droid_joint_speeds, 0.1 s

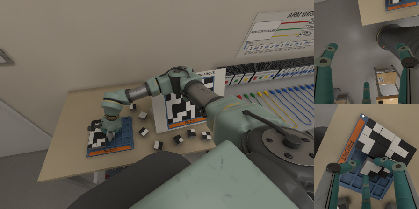R joints 71 21 -96 95 -130 73 -102, 483 4 58, 7 29 -96, 93 -36 -3, 40, tips 0 -25 145, 26 13 146, -26 13 146. L joints -8 127 15 117 -82 93 -87, 354 385 407, 0 0 -100, 0 -100 0, 142, tips 0 82 147, 71 -41 147, -71 -41 147. Torso joints 490. Base. Head -31 50. Camera 92 -38 671, 55 -33 -77, -52 -86 0

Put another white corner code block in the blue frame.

[-0.02, -0.01, -0.01, -0.03, 0.00, -0.02, -0.01, 0.83, 0.000, 0.000, 0.000, 0.000, 0.000, 0.000, 0.000, 0.000, 0.000, 0.00, 0.00, 0.00, 0.00, 0.00, 0.00, 0.00, 0.00, 0.000, 0.000, 0.000, 0.000, 0.000, 0.000, 0.000, 0.000, 0.000, 0.000, 0.000, 0.000, 0.00, 0.00, 0.00]
